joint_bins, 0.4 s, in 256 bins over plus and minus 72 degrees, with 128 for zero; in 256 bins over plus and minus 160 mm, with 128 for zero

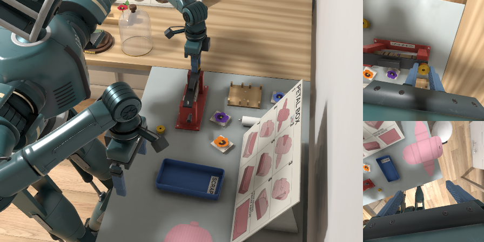R joints 128 55 -99 100 -64 108 -132, 407 -273 367, 0 0 -100, 0 -100 0, 110. L joints 72 84 -77 121 85 -87 -141, 354 375 118, 1 1 -100, -5 100 1, 27. Torso joints 382. Base. Camera 765 -936 1305, -23 65 -73, 95 31 -3

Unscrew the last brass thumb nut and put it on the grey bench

128 128 128 128 128 128 128 255 124 128 132 128 128 127 214 52 128 128 128 128
